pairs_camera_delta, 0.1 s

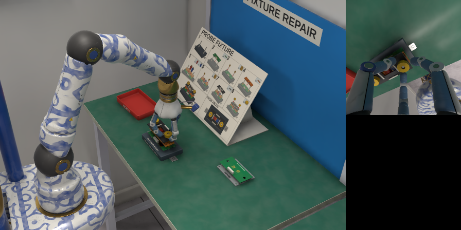R -16 64 1660, -1 80 60, -55 49 -67, 37, tips 0 -27 147, 23 13 147, -23 13 147. Base. Camera 1131, 0 -80 -60

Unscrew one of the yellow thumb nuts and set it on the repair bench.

rotation rx=+0.0 ry=-0.3 rz=-0.2 grip=-10 thumb thumb_x=+0 thumb_y=+6 thumb_z=+0 index index_x=-4 index_y=-2 index_z=+0 middle middle_x=+4 middle_y=-3 middle_z=+0 | base forward=+0 left=+0 turn_left=+0.0
